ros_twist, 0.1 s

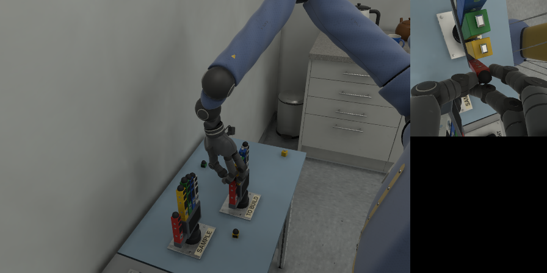R 591 -4 194, -23 -7 -97, -96 17 21, 0, tips 0 -11 172, 15 24 179, -15 -9 169. Base. Camera 176 768 941, 45 -70 -55, -85 -52 -4

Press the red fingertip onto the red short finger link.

twist: {linear: {x: 0.003, y: 0.000, z: 0.035}, angular: {x: 0.00, y: 0.00, z: 0.00}}
gripper: {position: 0.000}
thumb: {thumb_x: 0.000, thumb_y: 0.000, thumb_z: 0.000}
index: {index_x: 0.000, index_y: 0.000, index_z: 0.000}
middle: {middle_x: 0.000, middle_y: 0.000, middle_z: 0.000}
cmd_vel: {linear: {x: 0.000, y: 0.000}, angular: {z: 0.00}}
